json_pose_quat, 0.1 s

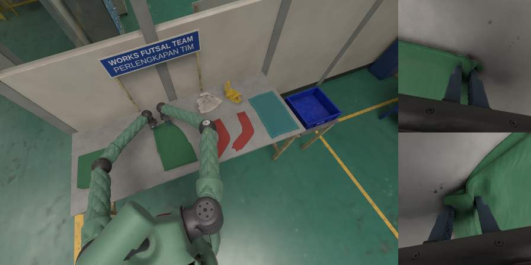R 949 -162 816, -14 0 -99, -99 1 14, 34. L 948 -32 824, 1 0 -100, 100 -1 1, 11. Base. Camera 45 -273 2160, 46 -8 -88, -33 -94 -9
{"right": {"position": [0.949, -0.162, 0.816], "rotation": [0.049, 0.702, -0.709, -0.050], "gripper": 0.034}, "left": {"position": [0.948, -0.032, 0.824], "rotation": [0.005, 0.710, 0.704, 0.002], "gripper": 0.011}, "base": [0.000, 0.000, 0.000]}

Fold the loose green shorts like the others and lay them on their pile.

{"right": {"position": [0.948, -0.162, 0.815], "rotation": [0.049, 0.702, -0.709, -0.051], "gripper": 0.024}, "left": {"position": [0.947, -0.032, 0.821], "rotation": [0.004, 0.710, 0.704, 0.002], "gripper": 0.007}}
